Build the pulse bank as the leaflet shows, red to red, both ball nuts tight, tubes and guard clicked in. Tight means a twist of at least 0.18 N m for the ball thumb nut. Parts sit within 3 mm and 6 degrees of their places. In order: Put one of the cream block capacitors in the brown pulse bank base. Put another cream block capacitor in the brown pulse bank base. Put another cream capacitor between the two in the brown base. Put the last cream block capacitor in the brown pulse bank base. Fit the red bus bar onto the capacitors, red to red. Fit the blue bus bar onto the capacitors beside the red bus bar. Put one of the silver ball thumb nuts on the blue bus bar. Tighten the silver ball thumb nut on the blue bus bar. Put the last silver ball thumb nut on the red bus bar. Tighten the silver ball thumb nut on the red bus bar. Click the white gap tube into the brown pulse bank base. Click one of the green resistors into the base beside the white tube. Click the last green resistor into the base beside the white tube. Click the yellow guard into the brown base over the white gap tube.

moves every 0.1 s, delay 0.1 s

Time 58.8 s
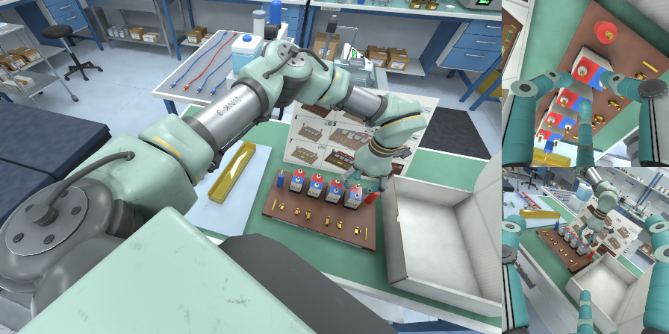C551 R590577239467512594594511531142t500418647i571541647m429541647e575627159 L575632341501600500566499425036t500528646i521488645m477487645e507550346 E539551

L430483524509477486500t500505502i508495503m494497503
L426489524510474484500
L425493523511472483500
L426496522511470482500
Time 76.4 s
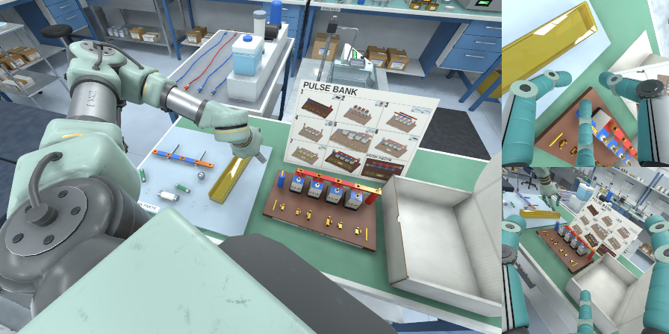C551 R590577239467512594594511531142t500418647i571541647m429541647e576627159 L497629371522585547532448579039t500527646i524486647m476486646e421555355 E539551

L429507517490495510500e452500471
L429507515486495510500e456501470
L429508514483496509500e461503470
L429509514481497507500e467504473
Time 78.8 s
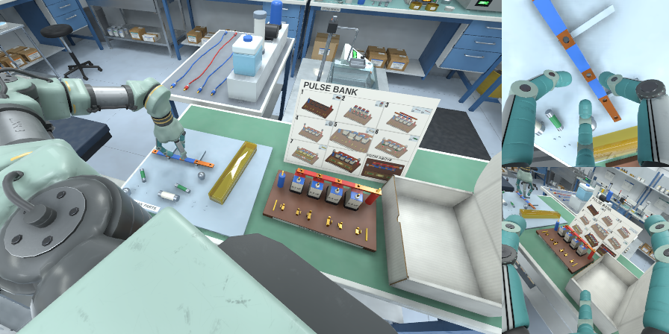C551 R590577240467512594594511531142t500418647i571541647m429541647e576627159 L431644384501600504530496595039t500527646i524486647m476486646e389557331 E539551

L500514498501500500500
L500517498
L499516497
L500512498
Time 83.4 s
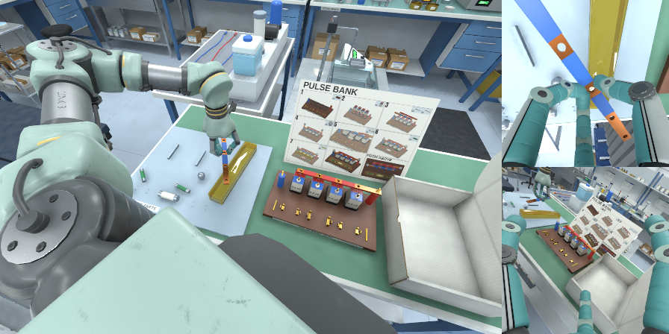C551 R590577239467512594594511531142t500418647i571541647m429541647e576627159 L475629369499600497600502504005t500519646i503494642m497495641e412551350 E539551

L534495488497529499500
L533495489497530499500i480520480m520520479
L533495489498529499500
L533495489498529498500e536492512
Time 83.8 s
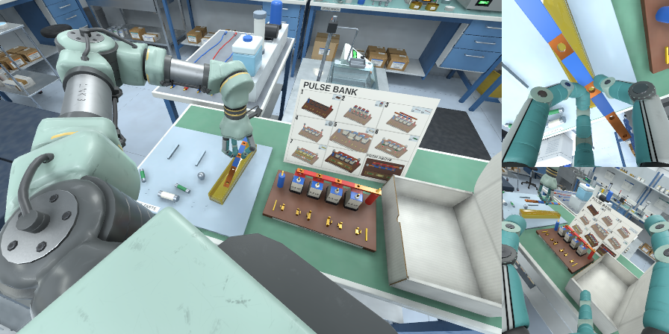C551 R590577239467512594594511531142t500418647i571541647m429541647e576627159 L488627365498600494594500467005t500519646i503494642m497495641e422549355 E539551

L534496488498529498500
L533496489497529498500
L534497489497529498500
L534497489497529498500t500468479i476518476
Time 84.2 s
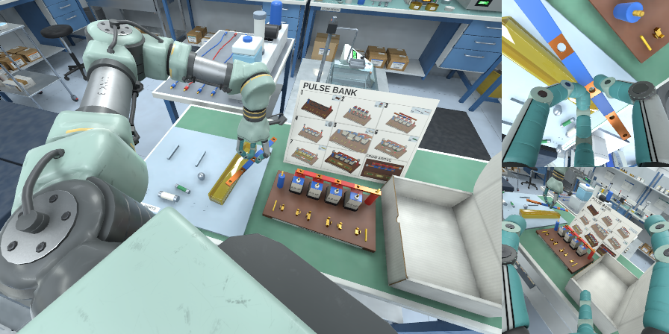C551 R590578239467512594594511531142t500418647i571541647m429541647e575627159 L500627361497600492576497435005t500519646i503494642m497495641e435547359 E539551

L535497488497530498500
L535497488497530497500
L536497488497529497500
L537498488497529497500
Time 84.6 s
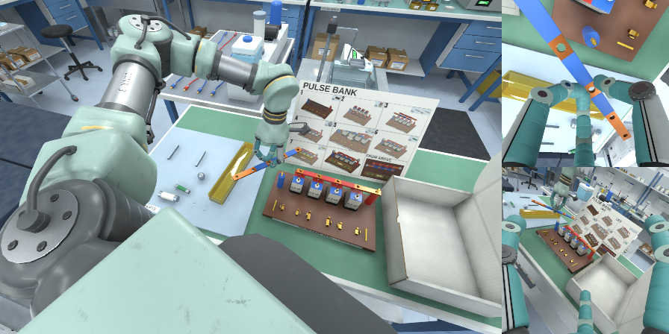C551 R590578239467512594594511531142t500418647i571541647m429541647e575627159 L513626357496599489547492412005t500519646i503494642m497495641e448546361 E539551

L539499487497529497500m519521479
L541500487497529497500m523516478
L543500486497529496500
L545501486497529496500
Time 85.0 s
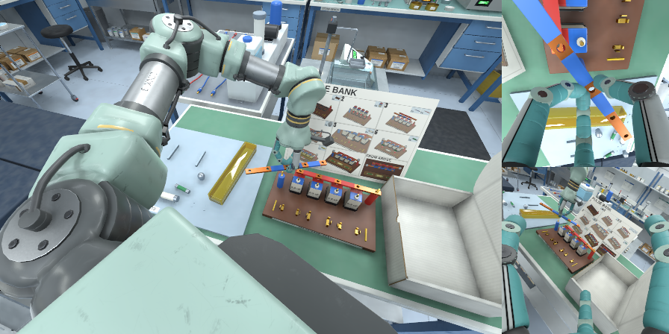C551 R590578239467512594594511531142t500418647i571541647m429541647e575627159 L527627353495599487512488402005t500519646i503494642m497495641e463546361 E539551

L546503485497528496500m523517478
L545505485497525497500
L537508487498520497500
L527510491498515498500
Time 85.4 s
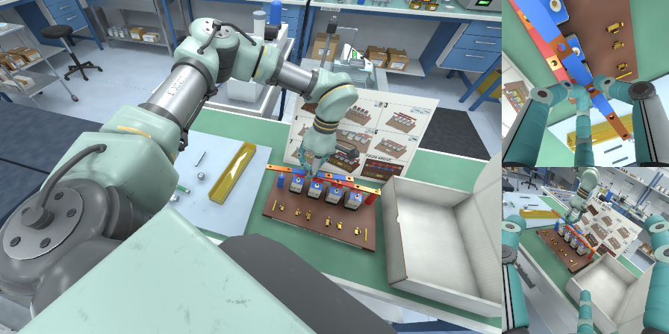C551 R590578239467512594594511531142t500418647i571541647m429541647e575627159 L543628348494599485477484404006t500519646i503494642m497494641e480547359 E539551

L514508495499509498500
hold
hold
hold
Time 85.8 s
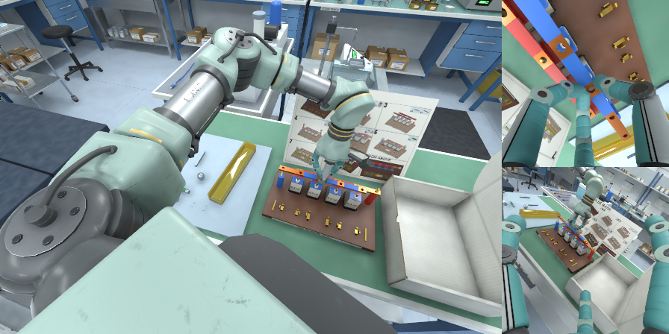C551 R590578239467512594594511531142t500418647i571541647m429541647e574627159 L551632345494598484463483409006t500519646i503494642m497494641e487550357 E539551

hold
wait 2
L498498500
L497498500
hold
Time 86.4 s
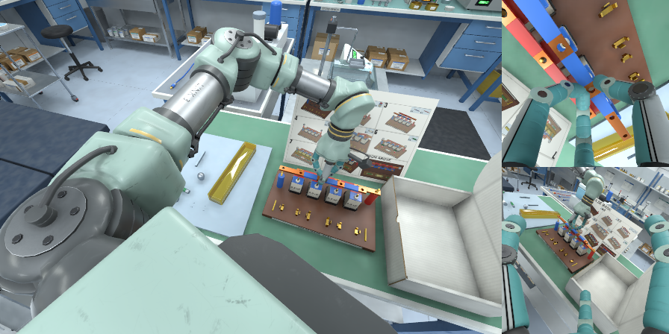C551 R590578239467512594594511531142t500418647i571541647m429541647e574627159 L551632345494599484463483409006t500519646i503494642m497494641e487550357 E539551

hold
hold
L498499500
L498501500499501500500
L498503499
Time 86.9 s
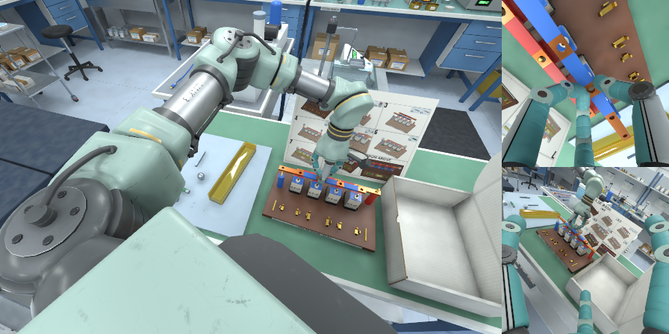C551 R590578239467512594594511531142t500418647i571541647m429541647e574627159 L550632345494599484463483408006t500519646i503494642m497494641e487550357 E539551

L499505499498501500500
L499505499
L499505499
L499504499
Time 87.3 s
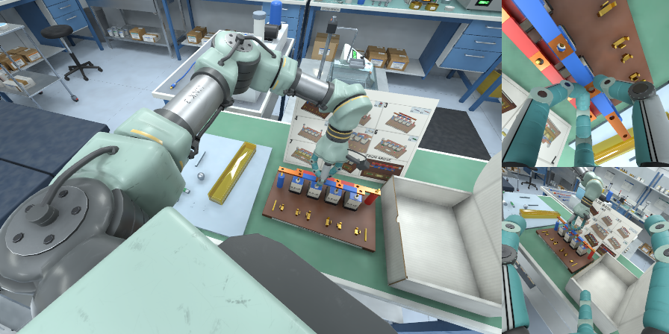C551 R590578239467512594594511531142t500418647i571541647m429541647e574627159 L550634345494598482462481409006t500519646i503494642m497494641e487552357 E539551

L498504499
L498505500
L498505500
L499505500
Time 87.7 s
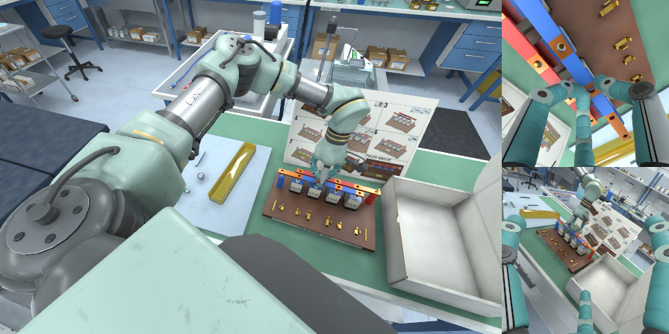C551 R590578239467512594594511531142t500418647i571541647m429541647e574627159 L550636345494598482462481409006t500519646i503494642m497494641e487553357 E539551

L499505499
L499505499
L498505500
L498504500
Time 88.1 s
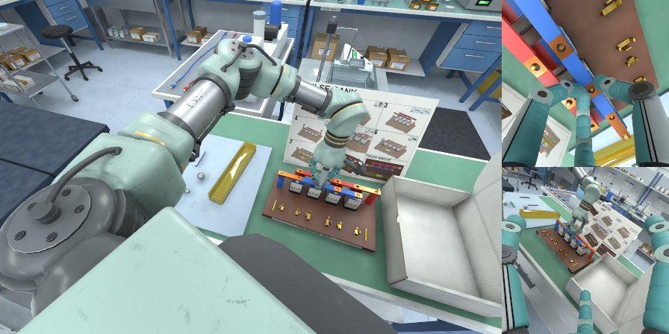C551 R590578239467512594594511531142t500418647i571541647m429541647e574627159 L550638345494598482462481409006t500519646i503494642m497494641e488555356 E539551

L498503500
hold
hold
hold
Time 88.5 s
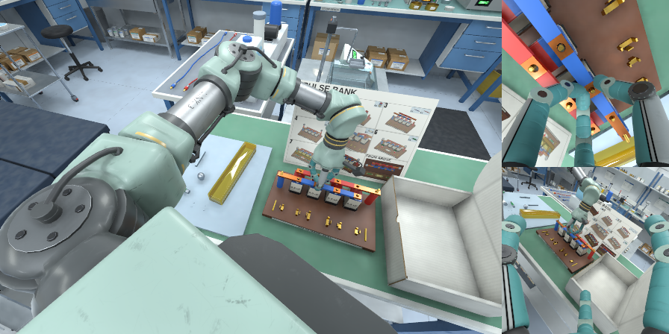C551 R590578239467512594594511531142t500418647i571541647m429541647e575627159 L550640345494598482462481409006t500519646i503494642m497494641e488556356 E539551

L499498500
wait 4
L498499500t500483491i486510489m513509490
L498500500t500501500i501500500m499500500
Lt500501500i502499500m497499500
Lt500502500i504499500m496499500
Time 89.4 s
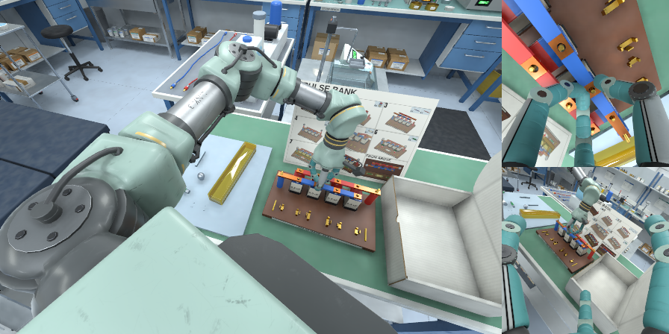C551 R590578239467512594594511531142t500418647i571541647m429541647e575627159 L550640345494598482462481409007t500520646i503493642m496494641e488556356 E539551

Li504499500m495499500
Li503500500
hold
Lt500499499i501500500m498499501
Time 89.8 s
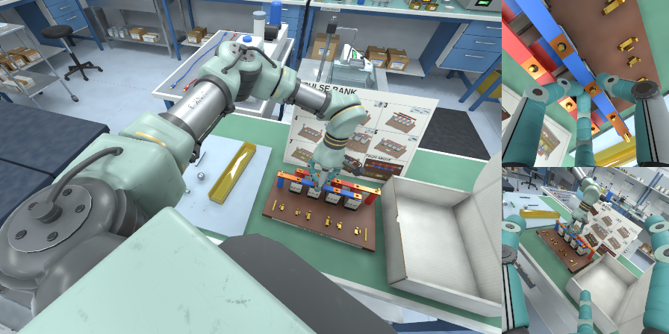C551 R590578239467512594594511531142t500418647i571541647m429541647e575627159 L550640345494598482462481409013t500523647i508493642m493494640e488556357 E539551

Lm499499501
Li499499500m500499501
Li498499501m501499502
hold
L499495499i497500500
L499485499i497500499m502499500
L491477503502496499500t500507499i511495501m490494502
L477473508505488497500t500507500i515495502m486494503
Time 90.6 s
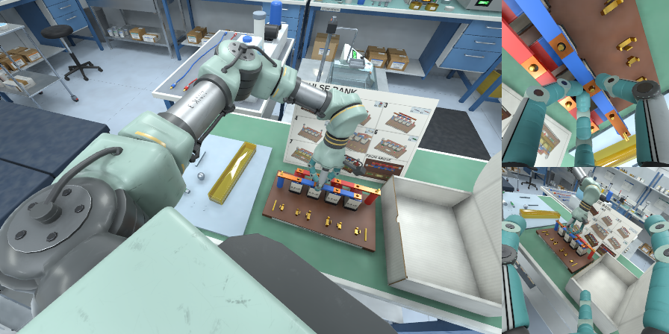C551 R590578239467512594594511531142t500418647i571541647m429541647e575627159 L550638345494598482462481409013t500523646i507492643m493492643e488555356 E539551

L461477513509480494500t500504501i515495503m486495503
L452482516512474491500i510497502m490497502
L449488516514471489500
L452492514514470488500m497499501
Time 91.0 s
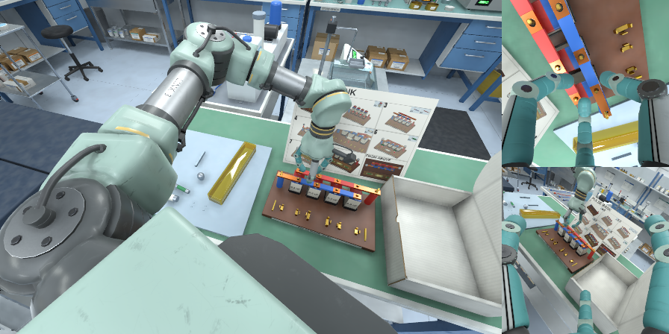C551 R590578239467512594594511532142t500418647i571541647m429541647e574627159 L540630350503600492481492402036t500528646i521487646m479487646e471548361 E539551

L455494512514469487500
L457495510514469487500
L458496508513468487500
L458497508511468487500
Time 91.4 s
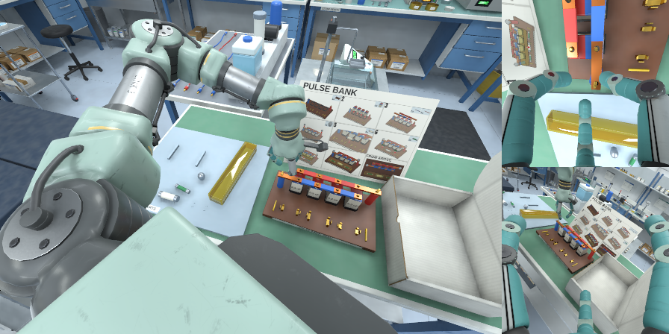C551 R590578239467512594594511531142t500418647i571541647m429541647e575627159 L524628356518597514519510402039t500528647i524486646m476486646e448548361 E539551

L457498508509467487500
L456498508507466488500
L455499507504466489500
L455499506500465490500
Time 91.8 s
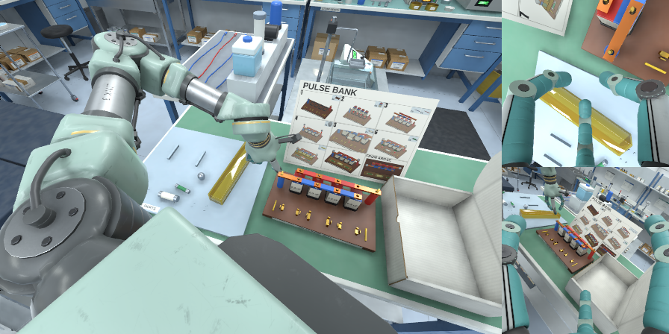C551 R590578239467512594594511531142t500418647i571541647m429541647e575627159 L509627359523591534558515420039t500528647i524486646m476486646e431552358 E539551

L454501506496465492500
L455501506493465494500
L455502505490466495500
L455503505488467496500
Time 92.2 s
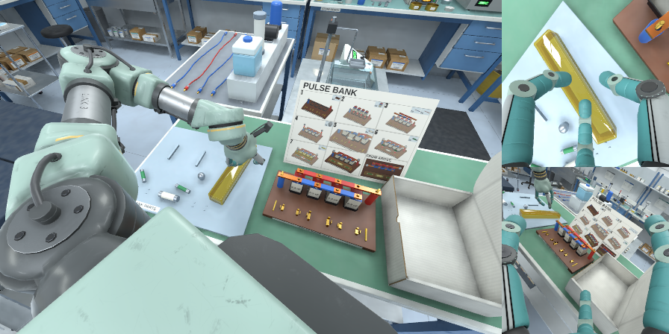C551 R590578239467512594594511531142t500418647i571541647m429541647e575627159 L492628362516590540588505453039t500528647i524486646m476486646e416556353 E539551

L455504504485468498500
L455506503483468499500
L455508502482469499500
L453510502482469499500
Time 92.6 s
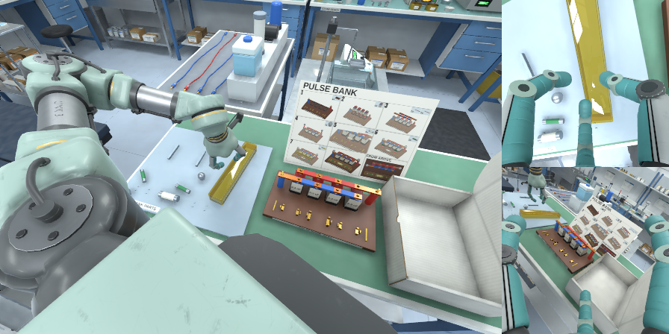C551 R590578239467512594594511531142t500418647i571541647m429541647e575627159 L476630364505596528600497492039t500528647i524486646m476486646e405556346 E539551

L453515502483470499500
L456520501485472499500
L464523500488477499500
L476524499492483499500
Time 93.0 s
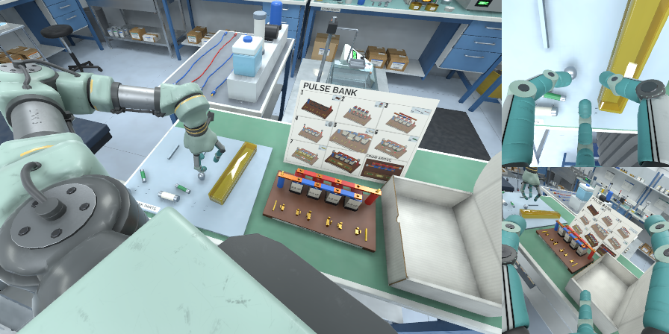C551 R590578239467512594594511531142t500418647i571541647m429541647e576627159 L459635364500600507595498530039t500528647i524486646m476486646e395557338 E539551

L487519499496490500500
L495511498498495500500
hold
L500499499
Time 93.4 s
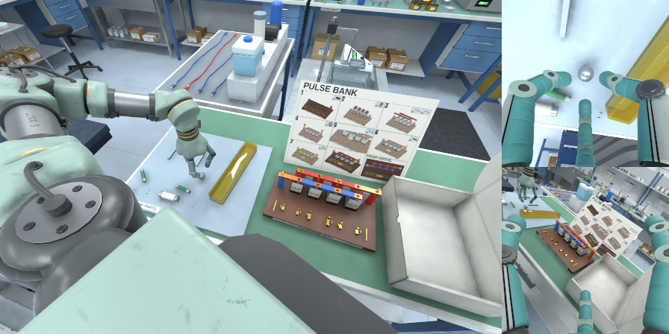C551 R590578240467512594594511531142t500418647i571541647m429541647e576627159 L453643364500600499589500546039t500528647i524486646m476486646e394557336 E539551

hold
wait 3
L501498498
hold
hold
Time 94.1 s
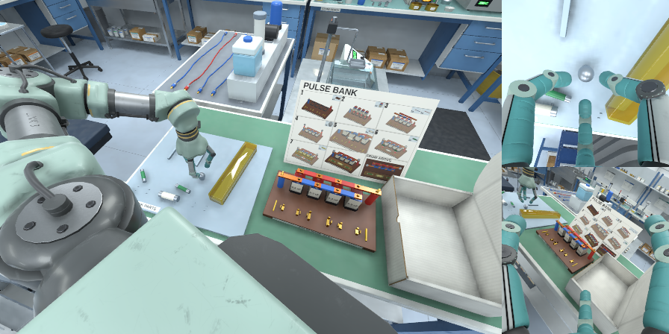C551 R590578240467512594594511531142t500418647i571541647m429541647e576627159 L453643364500600499589500546039t500528647i524486646m476486646e394557337 E539551

hold
L500504499
L500510499501500500500
L500517499
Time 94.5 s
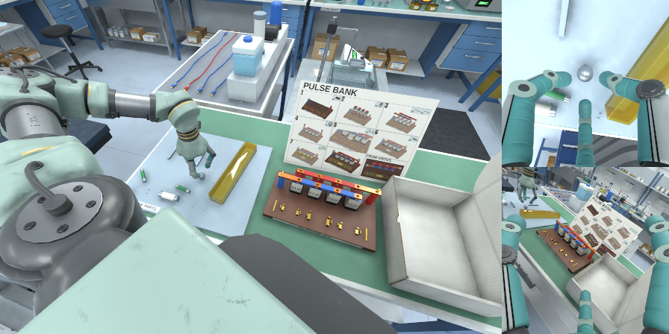C551 R590578240467512594594511531142t500418647i571541647m429541647e576627159 L453644364500600499589500546039t500528647i524486646m476486646e394557337 E539551

L500518499
L500517499
L500513499
L500509499
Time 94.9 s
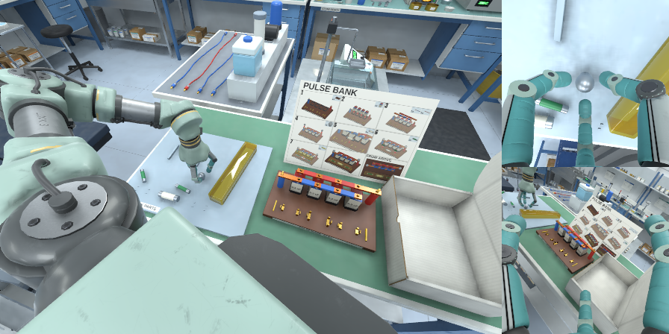C551 R590578240467512594594511531142t500418647i571541647m429541647e575627159 L453650364500600500589500546039t500528647i524486646m476486646e396559338 E539551

L500505499
L500502499
hold
hold
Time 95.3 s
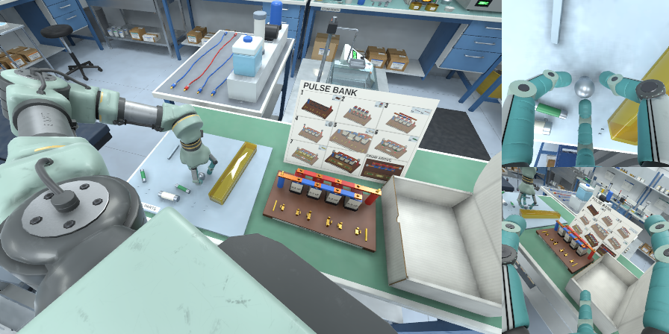C551 R590578239467512594594511531142t500418647i571541647m429541647e576627159 L453653364500600500589500546039t500528647i524486646m476486646e397560339 E539551

Lt500495500i498502501m503502500
Li497502501m504503500
Lt500495500i496502500
Lt500495500i495503500m504502500
Lt500495500i495503500m504502500
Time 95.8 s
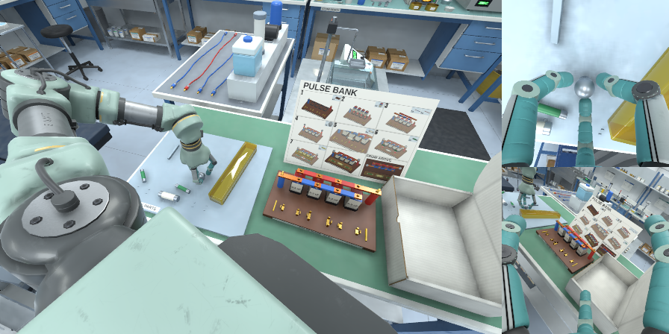C551 R590578240467512594594511531142t500418647i571541647m429541647e576627159 L453653364500600500589500546032t500523647i521488647m479488646e397560339 E539551

Lt500495500i496503500m504502500
Lt500495500i495503500m504502500
Lt500498499i497502498m503502499
Lt500493496i490505495m509505495
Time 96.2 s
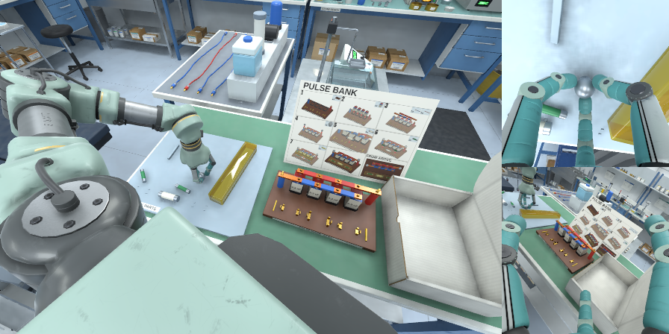C551 R590578240467512594594511531142t500418647i571541647m429541647e575627159 L453653364500600500589500546023t500518647i517490648m482490647e397560339 E539551

Lt500489494i485509491m515509492
Lt500487494i483510491m516509491
hold
L500499499
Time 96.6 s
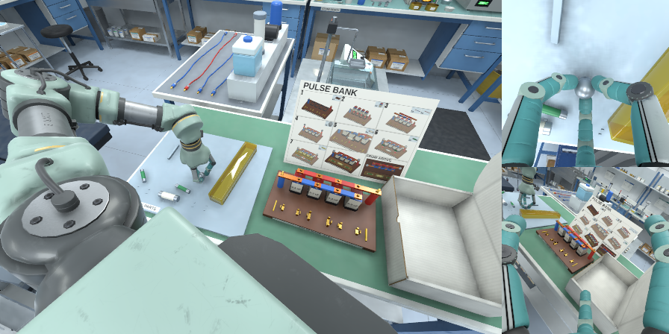C551 R590578240467512594594511531142t500418647i571541647m429541647e576627159 L453653364500600500589500546021t500517646i516491646m483491646e397560339 E539551

hold
Li484509491
hold
L500497499
L500488499500498500500
L501478498500495500500
L507468498500486500500
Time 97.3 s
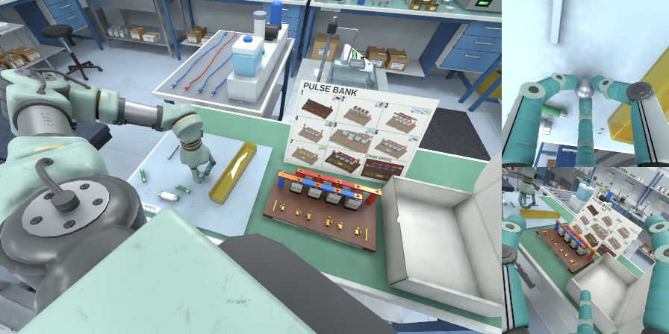C551 R590578239467512594594511531142t500418647i571541647m429541647e576627159 L453652364500600500589500546020t500517646i516491646m483491646e397559339 E539551

L515463496500477500500
L524464496500469500500
L530469495500466501500e515495514
L532476495500464501500e520495518
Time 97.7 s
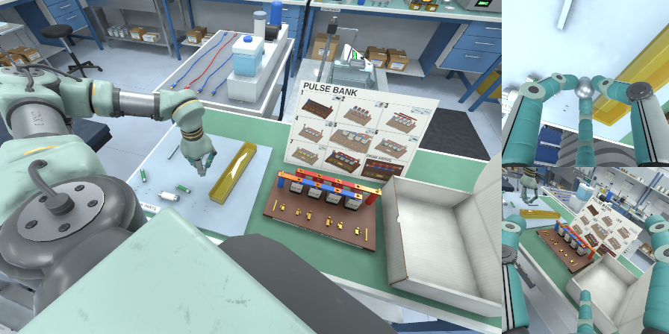C551 R590578240467512594594511531142t500418647i571541647m429541647e576627159 L458640363500600500575500567020t500517646i516491646m483491646e396558339 E539551

L533481495500464500500e523496519
L532486495501464500500e523498518
L531488494500464500500
L531489494500464500500m517508491
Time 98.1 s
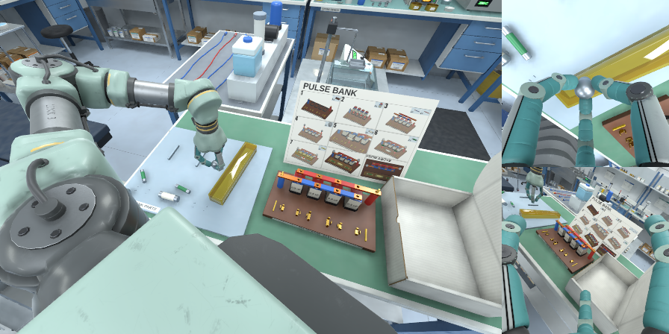C551 R590578240467512594594511531142t500418647i571541647m429541647e575627159 L469633362500600500538500592020t500517646i516491646m483491646e404556345 E539551

L530490495500464500500
L530491495500464500500
L530492495500464500500
L531493494500464499500
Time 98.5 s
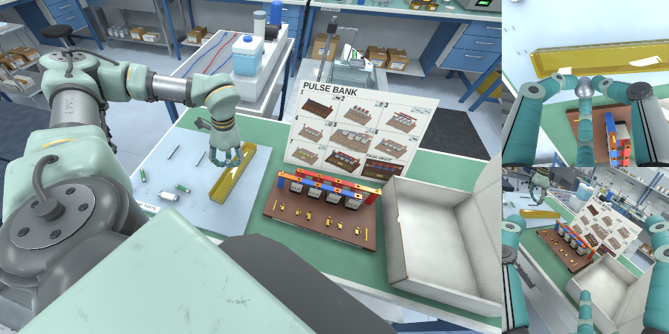C551 R590578239467512594594511531142t500418647i571541647m429541647e576627159 L480630360499600500494500600020t500517646i516491646m483491646e413556351 E539551

L531494495501464499500
L531495494501464500500
L531495495500464500500e531504512
L532495494500464500500e534502512
